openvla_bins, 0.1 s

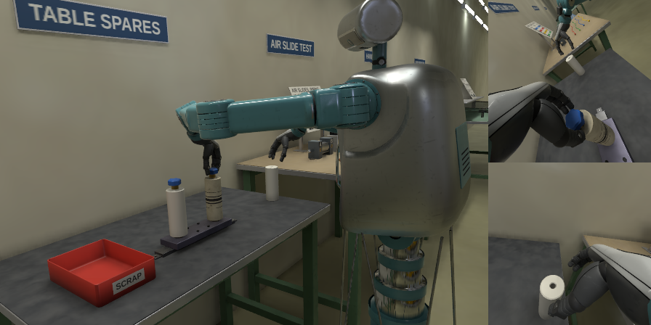R 141 -23 1597, -36 93 0, -39 -16 91, 80, tips 15 -1 124, 21 94 125, 4 94 125. L -111 24 1260, 4 98 19, -33 19 -92, 46, tips 15 -16 124, 22 -77 125, 4 -78 125. Camera 472, -5 -98 -19

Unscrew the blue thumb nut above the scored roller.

128 128 128 128 128 128 212 128 128 128 128 128 128 128 128 128 127 128 128 130 165 135 100 128 126 128 128 133 128 128 130 128
